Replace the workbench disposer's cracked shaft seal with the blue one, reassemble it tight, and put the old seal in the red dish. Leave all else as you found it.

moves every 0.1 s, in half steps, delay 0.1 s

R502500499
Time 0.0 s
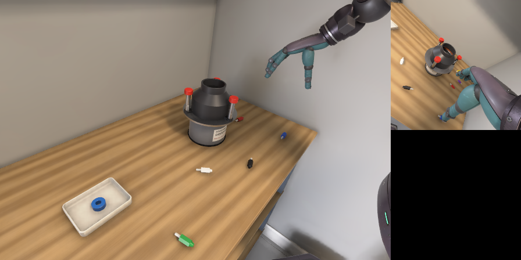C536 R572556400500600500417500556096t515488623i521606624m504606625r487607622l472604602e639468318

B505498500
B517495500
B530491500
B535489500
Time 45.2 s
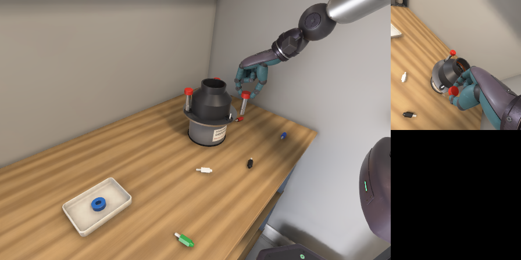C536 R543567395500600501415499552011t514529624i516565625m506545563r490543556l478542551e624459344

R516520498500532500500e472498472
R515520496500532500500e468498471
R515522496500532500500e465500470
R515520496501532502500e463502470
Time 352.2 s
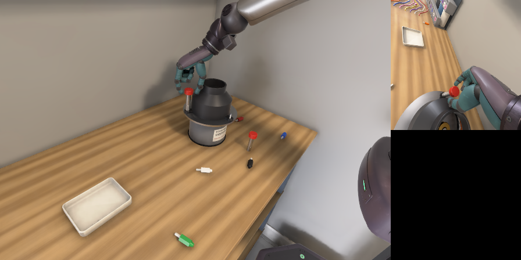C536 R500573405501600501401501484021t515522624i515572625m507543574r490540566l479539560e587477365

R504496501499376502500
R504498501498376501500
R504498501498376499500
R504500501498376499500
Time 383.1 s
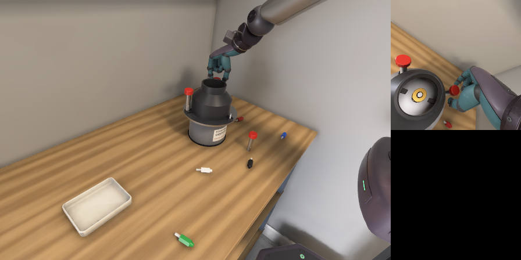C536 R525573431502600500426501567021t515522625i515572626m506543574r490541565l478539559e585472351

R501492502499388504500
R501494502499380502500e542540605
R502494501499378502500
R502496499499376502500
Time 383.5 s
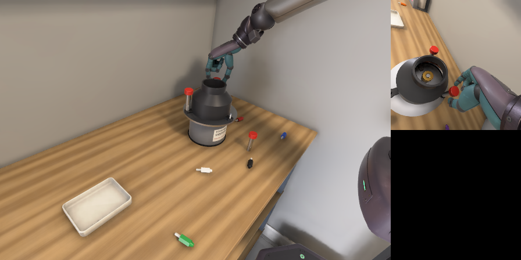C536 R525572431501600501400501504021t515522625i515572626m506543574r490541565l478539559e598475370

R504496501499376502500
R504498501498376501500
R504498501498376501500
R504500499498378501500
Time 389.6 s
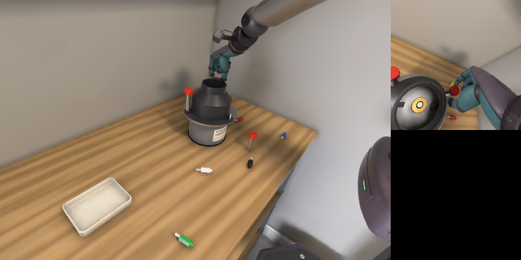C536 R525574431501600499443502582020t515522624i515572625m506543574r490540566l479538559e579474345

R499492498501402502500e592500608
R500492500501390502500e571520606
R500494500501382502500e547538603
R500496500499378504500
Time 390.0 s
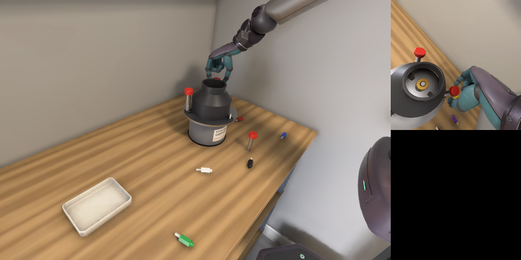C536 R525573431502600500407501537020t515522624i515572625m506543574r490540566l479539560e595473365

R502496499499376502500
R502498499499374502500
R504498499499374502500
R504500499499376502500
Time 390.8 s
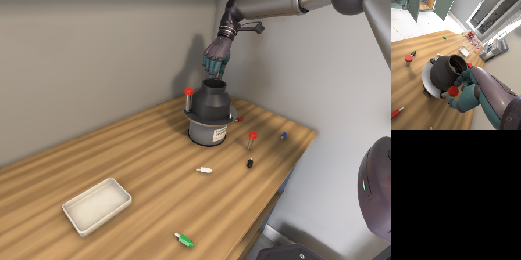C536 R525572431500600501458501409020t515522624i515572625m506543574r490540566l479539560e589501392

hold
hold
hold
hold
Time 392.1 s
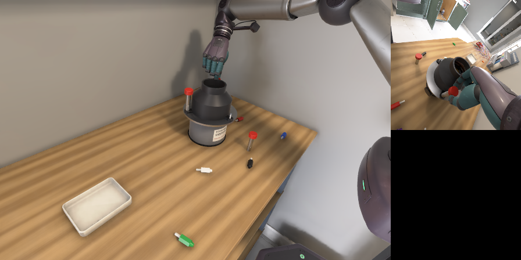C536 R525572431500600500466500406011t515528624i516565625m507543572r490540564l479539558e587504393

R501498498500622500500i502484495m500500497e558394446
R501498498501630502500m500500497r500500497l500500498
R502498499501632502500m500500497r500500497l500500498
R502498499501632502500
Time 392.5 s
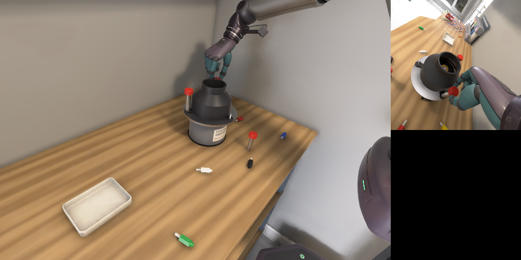C536 R525573431500600500415500447011t514528624i516564625m507543568r491540561l479540555e597487385

R501498498500632500500m500500497r499501497l500501498
R501498498502630499500
R501498498502616499500
R501498498502602499500t504518495m500501498r500501499l500501498e427480393
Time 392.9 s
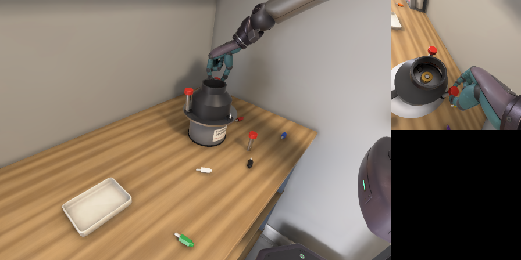C536 R525573431500600499404501526010t514529624i516564625m507543565r490541558l479541553e598474369

R501500498502592499500
R501500498502588499500
R501500498502584499500t503517495m500501499r500501499
R499498498501586498500
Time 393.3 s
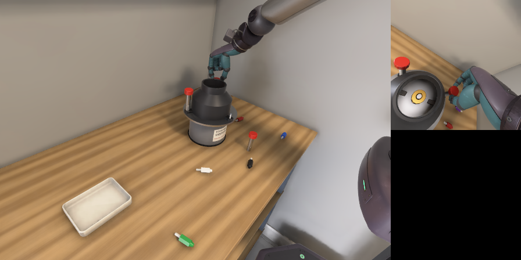C536 R525573431499600499436500577010t515529624i516565625m507544563r490542557l478542551e584472350

R499498498501596498500
R499496498501610498500e355642380
R499496498501622498500
R498496499501628498500
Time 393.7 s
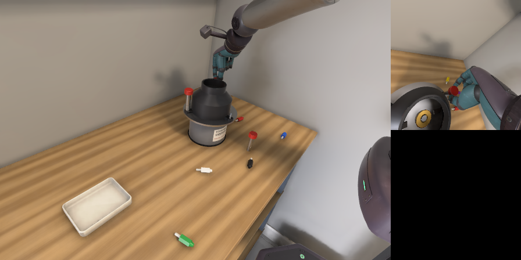C536 R525573431498600499490501599011t516529624i516565625m507545563r490542556l478542551e562487329

R498496499501632498500
R499496498501632498500
R499496498499632498500
R501498498499630498500
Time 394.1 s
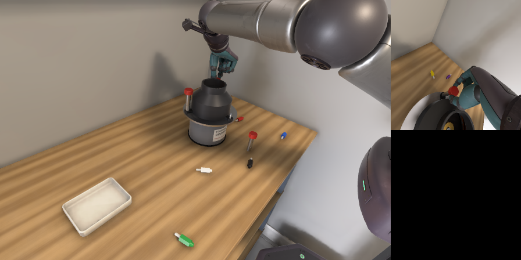C536 R525573431498600500565501576011t514529624i516565625m507545563r490542556l478542551e546512327

R502496499498596499500
R503496497498550499500
R503496497498516499500
Rt505517495r500501500
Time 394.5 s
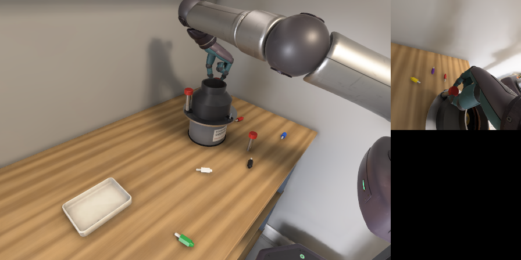C536 R525573431500600501597500525011t515529624i516565625m507545563r490542556l478542551e545521345

hold
Rt502515496i501485496
R502496499500494500500t500506499i500494499
R502496499500488500500t499499500i500501500r500499500
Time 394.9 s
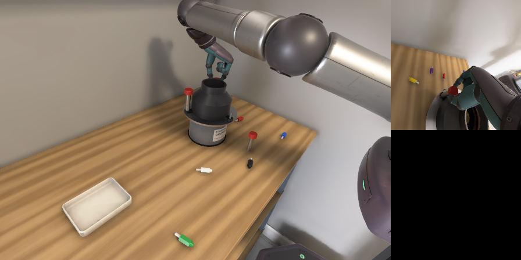C536 R525573431500600500597500523011t517529624i516565625m507545563r490543556l478542551e545521346

R502498499500456500500t499497500i501503500e493490450
R500498500499420502500t499495500i501504500
R502498499500392500500t499494500i500505500m500499504r500499502l500499503
R504496499500380500500t499496500i499504500m500499506r500498506e518434394
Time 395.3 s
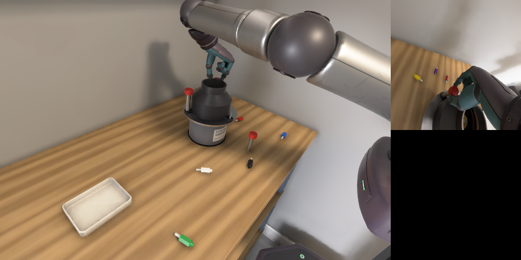C536 R524573431499600500589501545016t516526625i516569626m507545563r490542556l478542551e545519338

R504498499502376499500i499502500l501498506
R504498499502376499500m500500506
R504500501502378499500i500499500m500500506r500500502l500500503
R504502501502378499500r500500502l500500502
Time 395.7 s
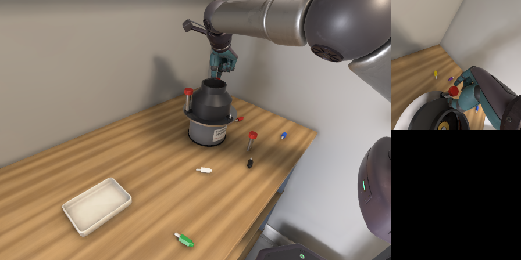C536 R524572431499600499534501594020t516523625i515572626m507544569r490540562l479540556e550504323

R504502499502386501500l500500502
R504500499502396501500r500500502
R501496498502406501500r500500502
R500494500501410502500l500500501
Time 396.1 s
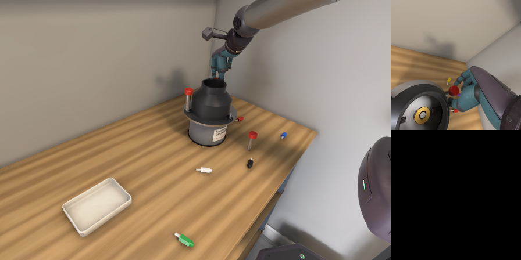C536 R525573431501600499465501594020t515522625i515571626m507544574r490540564l479540558e569480335

R500492500501412502500
R501492502501410502500e604484614
R500492500501400504500r500500501e588504609
R500494500499388504500
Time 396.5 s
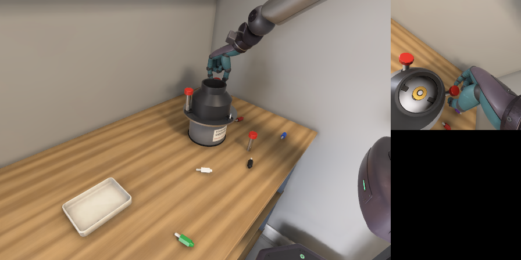C536 R525573431502600500421501562020t515522625i515571626m507544574r490540565l478540559e590472356

R500494500499380504500
R501494502499376502500
R502496501499376502500
R504498501499376502500
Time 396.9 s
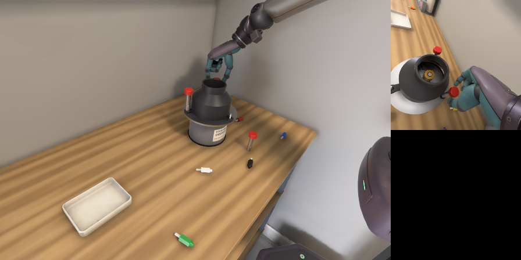C536 R524572431501600501400501496020t515522625i515571626m507544574r490540566l478540559e599477375

R504500499498378501500
R504498499498378501500
R504500499498378499500
R504500499498390499500
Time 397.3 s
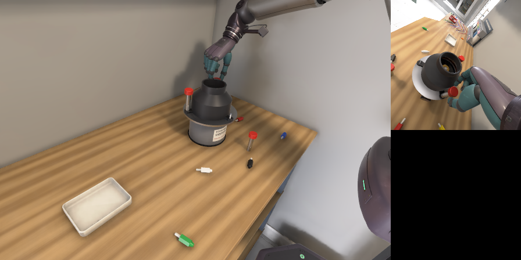C536 R524572431500600501431501428020t515522625i515571626m507544574r490540566l478540559e595492389

R504500499498428499500
hold
hold
R503498497500498500500
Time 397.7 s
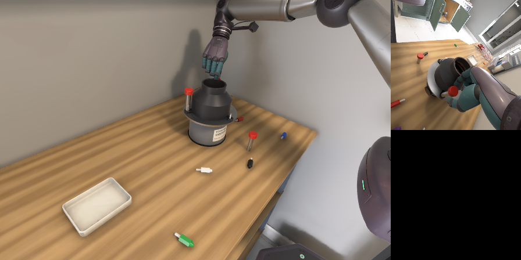C536 R525573431500600500473500404020t515522625i515571626m507544574r490540566l478540559e586506394

hold
hold
R499498498500502500500t500509500i500491500
Rt500503499i500496499
R501498498500504500500t500510498i501490498m500500499r500500498l501500499
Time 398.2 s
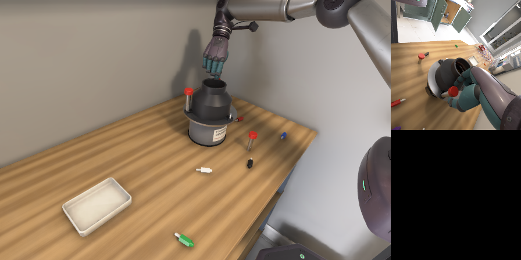C536 R525572431500600500474500403018t515523625i515570626m507544574r490540566l478540559e586507394

R501500498500504500500t500502499i500497499m500500501r499500500l501499500
R501498498500514500500t501509498i501490498m500500499r500500499l500500499
R501498498500528500500t502516496i502484496m500500497r500500497l500500497e512474491
R502498499500558500500t502521494i503480494
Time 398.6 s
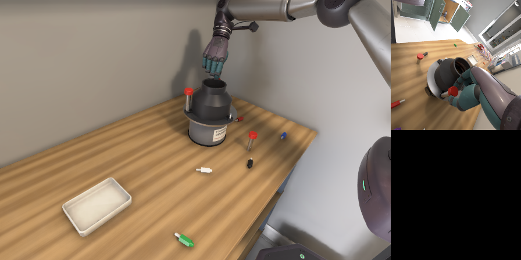C536 R525572431500600500471500404013t515527624i515565625m507544574r490540566l479539559e586506394

R502498499501588502500m500500497r500500497
R502498499501610502500m500500497r500500497l501501498
R501498498501618502500m500500497l501501498
R501498498500618500500m500500497r500500497l501501498
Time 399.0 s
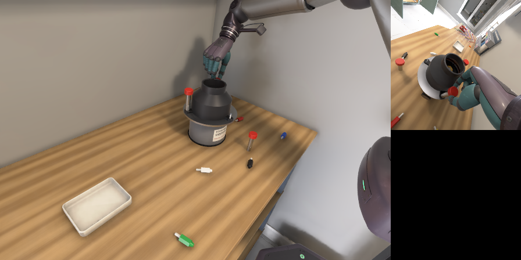C536 R524572431500600500431500428011t515527624i516563625m507544570r490540562l479540556e594493389

R503498497500618500500t503521494m500500497r500500497l500500498
R503498497502618499500e504428412
R503498497502618499500m500500497r500501498l500500498
R501498498502614499500
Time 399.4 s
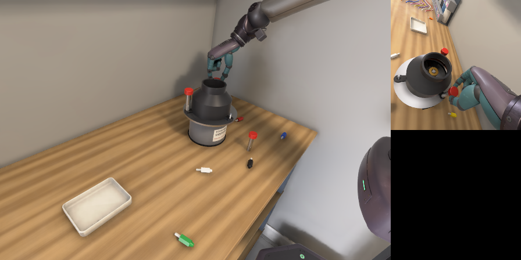C536 R525572431500600500400500493011t514528624i516564625m507544566r491540558l479540553e600478376

R501500498502610499500
R501500498502600499500t504519494m500501498r499501499l500501499
R501500496502592499500
R501500496500586500500
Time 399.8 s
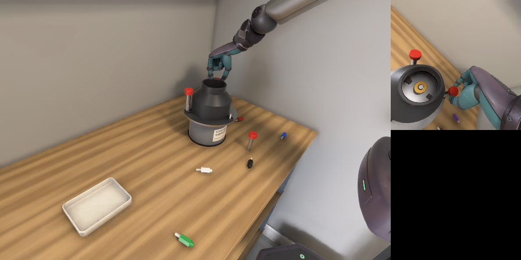C536 R525573431500600500419500558011t514529624i516564626m507544564r490541557l479541552e592471359

R501500496499588498500r500501499e369550371
R501500498501590498500
R499498496501598498500
R499496496501606498500
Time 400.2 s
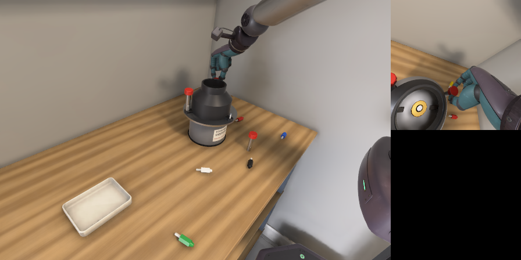C536 R525573431499600499461501592011t516529624i516565626m507545562r490542556l478541551e572478338

R497496497501600498500
R497496497503580497500
R499496498501562498500
R499498498499552498500
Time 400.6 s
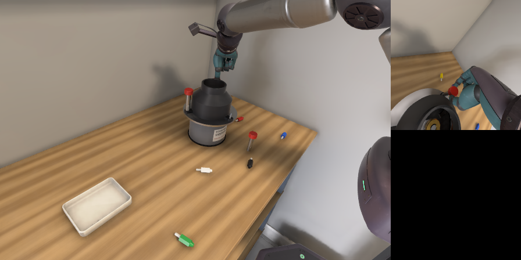C536 R525573431499600500520500598011t514529624i516564626m507545562r490542556l478541551e553499323

R499498498498548499500
R499498498500548500500t507519494r500501500
R501496498500548500500
R503498497500548500500e481544530
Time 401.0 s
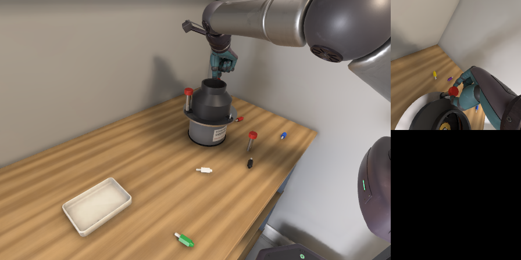C536 R525573431500600501549500587011t512529624i516565626m507545562r490542556l478541551e548508324

R503498497498548501500
R501498498498548501500
R501498498498548501500t508518495i502480493
R501498498498548501500
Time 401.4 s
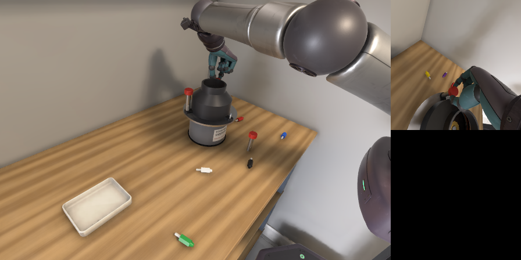C536 R525572431499600501573500569010t513529624i516565626m507545562r490543556l478541551e545515330

R501498498498548501500
R501498498498548501500t510518494
R501498498498540501500
R501498498498524501500
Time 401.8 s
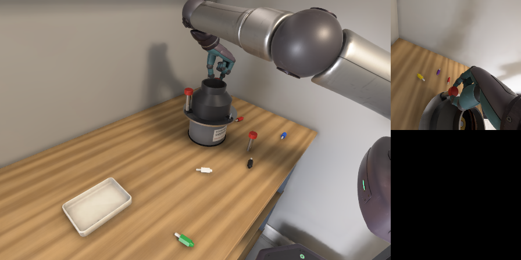C536 R525572431500600501590500544011t512529624i516565626m507545562r490543556l478541551e545519338

hold
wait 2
Rt502509498i500490497
R501498496498498501500t499500500i500499500
R501498496498496501500t500498500i500502500
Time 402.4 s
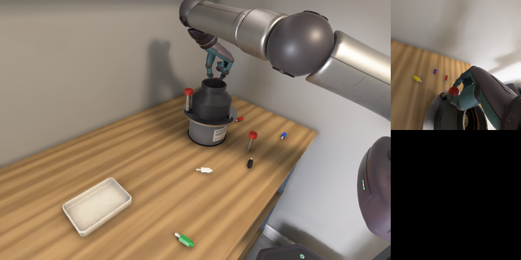C536 R525572432500600501594500535010t517529624i516565626m507545562r490543556l478541551e545520342

R501500496500488500500t500496500i500504500
R501500498500462500500t499493500i500506499m500499503r500499502l500499501e497492455
R501500498500434500500t499495500m500499506r500498504l501497503
R502498499500416500500t499497500i499503499r500499503l500498505
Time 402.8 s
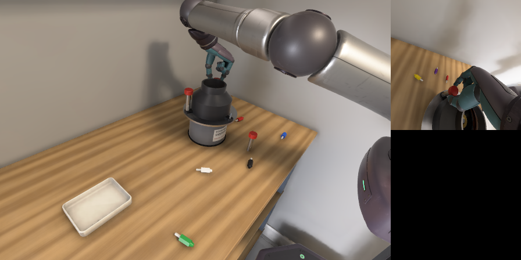C536 R524573431500600500590500543017t517526624i516570626m507545563r490543557l478541551e545519339

R504496499500408500500t499499500i499500500m499500506r500499506l500499503
R504498501500406500500m499500506l500500502
R504498501502412499500r500499505l501500502
R504500501502440499500i500499500r500500502
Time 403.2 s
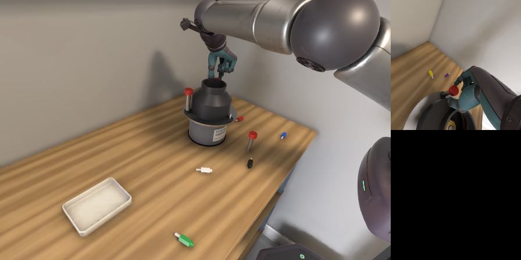C536 R524572431500600499555501583021t516522624i515572625m506544571r490541563l478539555e547510326

R504500499502470499500m500500502r500500502l500500502
R502500499l500500502
Rt498498501
Rl500500502
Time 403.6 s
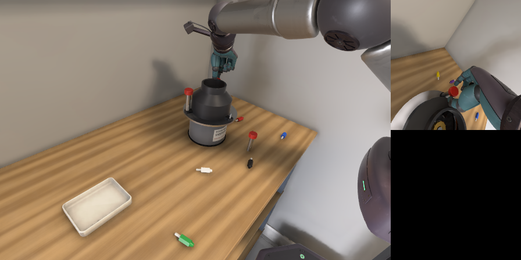C536 R524572431500600500532500595019t516524624i515572625m506544574r490541566l479539558e551503323

Rt499504500i500494500
Rt499510500i500488500
R504500499500502500500t500506500
Rt500505500i500500499
R504500501500504500500t501504499i501493498
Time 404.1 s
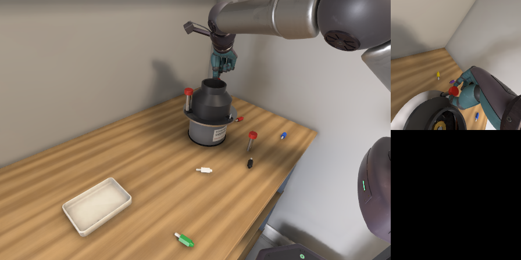C536 R524572431500600500532500595011t515529625i515567626m506544574r490541566l478539560e551503323

R504500501500504500500t501514496i502484495m500500497r500500498l501501498
R504498501500508500500t502521492i504475492r500500497
R504498501500514500500t502523491i504474490m500500497l501500497
R504498501500522500500t502524491m500500497r500500497l500500497e486528504
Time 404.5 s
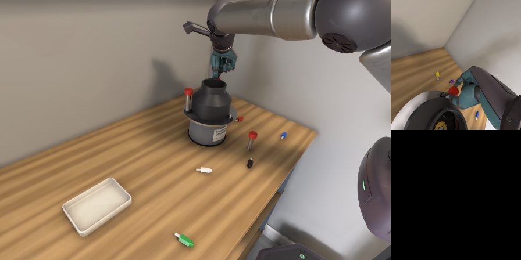C536 R524572431500600500534500594010t515530624i515566626m506544572r490541564l479540558e550504323

R504498499501532502500i503475491m500500497r500500497
R504498499501540502500m500500497l500500498
R506498498500546500500t505524491m500500497r500500497l501501498
R506498498498548501500
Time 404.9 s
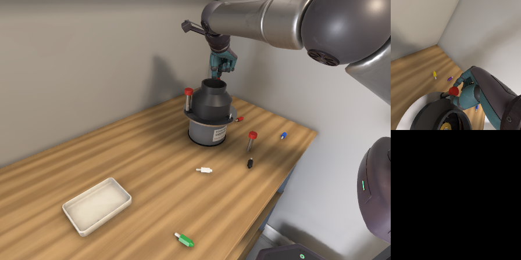C536 R524573431500600501550500587009t512530624i516565625m506544569r490540561l479540555e548509324

R506498498498550501500t508523492m500500497r500501497l500501498
R506498498498550501500
R504498499498550501500t510524492m500500497r499501498l500500498
R503498497498550501500
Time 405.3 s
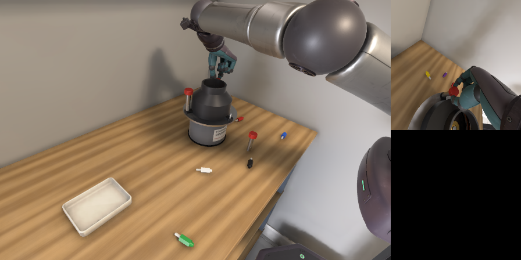C536 R524573431500600501573500569009t509530624i517565625m506544566r491541558l479541553e545515330

R503498497500554500500t513524492m500501498r499501498l500501498
R505498497500554500500
R503498497498540501500t516524491r500501499
R502498499
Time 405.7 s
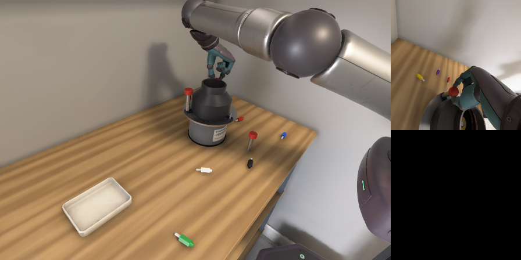C536 R525573431500600501590499543009t508530624i517564625m506545563r490542556l478542551e545519339

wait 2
Rt513518494i502482494r500501500
Rt504506499i500494499r500501500
Rt500499500i500501500r500499500
Rt500497500i500503500r500499500
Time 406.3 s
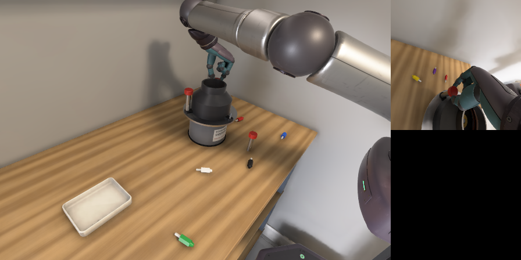C536 R525573431500600500594500535009t509530623i517565626m506545563r490543556l478542551e545520342

Rt500495500i500504500
R502498499t504489500i499509499m500499505r500499504l500499504
Rt505491500i498509499m500498507l500499503
Rt505494501i498504500m500498508r500499507l501498506
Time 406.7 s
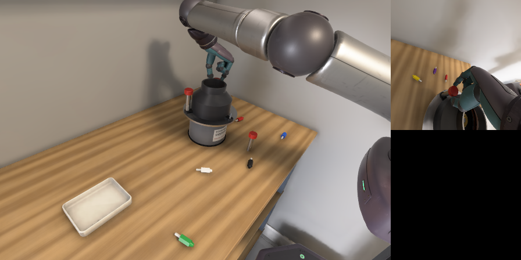C536 R525572431500600500594500535017t509525624i517570626m506545564r490542557l478541551e545520342

R502494501t503499501i499500500m500500506l500500503
R504474501m500501504r500500504l500500503
R504448501t501501500m500501503r500500502l500500502e505486505
R507418496500498500500t501500500r500500502e509474502
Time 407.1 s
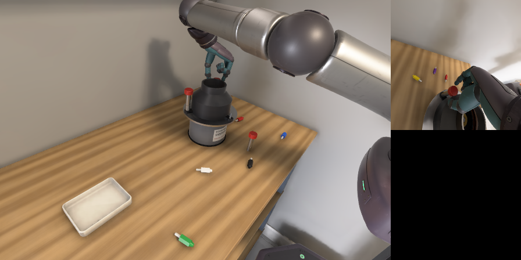C536 R524571431500600500594500535025t514519624i515574625m506543573r490541563l478540557e545519343

R512404489500490500500r500500502
R529432468500472500500l500500501
R546476445500454500500
R561516424500440500500
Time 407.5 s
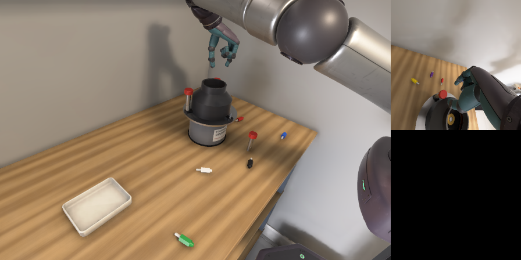C536 R526557429500600500591500541024t515520624i515574625m506544574r490541566l478540558e547512339

R571534414502428499500l501499501
R576552410502424499500e556442341
R575572414501426498500
R571590422501432498500
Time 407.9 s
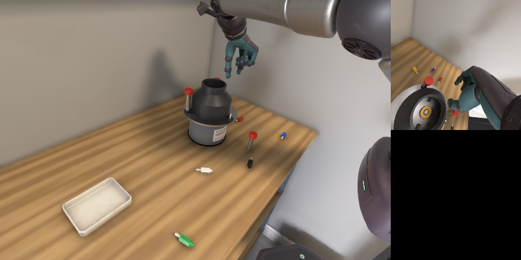C536 R537562415499600500567501574024t515520624i515574625m506544574r490541566l479539559e554501310

R564598428499438498500
R561600431500440500500
R559598431500442500500
R552594439502448499500
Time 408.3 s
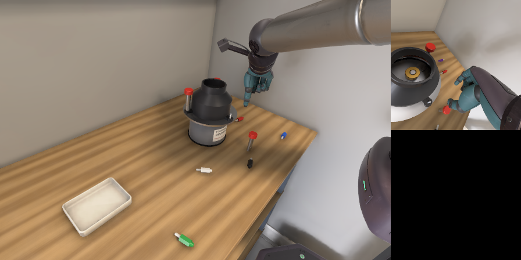C536 R549579401500600500532500595024t515520624i515574625m506544574r490541566l479539560e565492296

R538584457502464499500
R523566476500478500500
R510540491
hold
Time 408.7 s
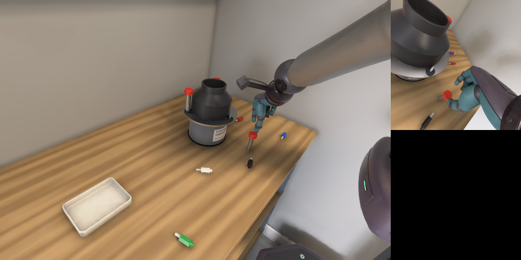C536 R556594393500600500507500600024t515520624i515574625m506544574r490541566l479539560e570486298

hold
hold
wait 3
R503498503
hold
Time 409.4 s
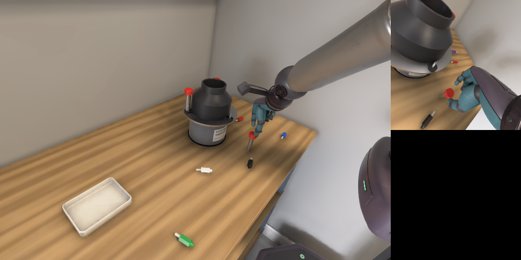C536 R557596392500600500506500600024t515520624i515574625m506544574r490541566l479539560e569486300

hold
hold
R501512498
R501524498
